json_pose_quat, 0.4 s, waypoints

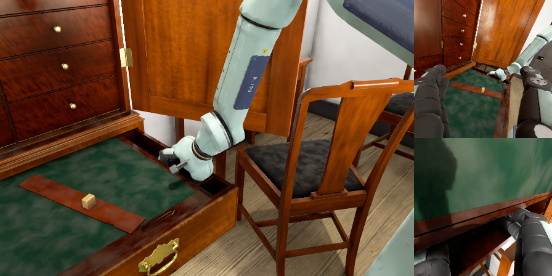R 716 -145 742, 60 0 -80, 80 0 60, 56, tips 0 -40 176, 15 39 178, -15 39 178. L 672 331 1051, 38 -92 -7, -88 -38 30, 152, tips 0 92 177, 15 -91 178, -15 -91 178. Camera 114 333 1305, 62 -61 -49, -70 -71 1
{"right": {"position": [0.716, -0.145, 0.742], "rotation": [0.226, 0.672, 0.669, 0.224], "gripper": 0.056, "thumb": [0.000, -0.040, 0.176], "index": [0.015, 0.039, 0.178], "middle": [-0.015, 0.039, 0.178]}, "left": {"position": [0.672, 0.331, 1.051], "rotation": [0.462, 0.662, -0.312, 0.501], "gripper": 0.152, "thumb": [0.000, 0.092, 0.177], "index": [0.015, -0.091, 0.178], "middle": [-0.015, -0.091, 0.178]}}

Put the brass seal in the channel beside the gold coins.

{"right": {"rotation": [0.225, 0.672, 0.670, 0.223], "gripper": 0.061, "thumb": [0.000, -0.043, 0.177], "index": [0.015, 0.042, 0.178], "middle": [-0.015, 0.041, 0.178]}, "left": {"position": [0.672, 0.330, 1.051]}}
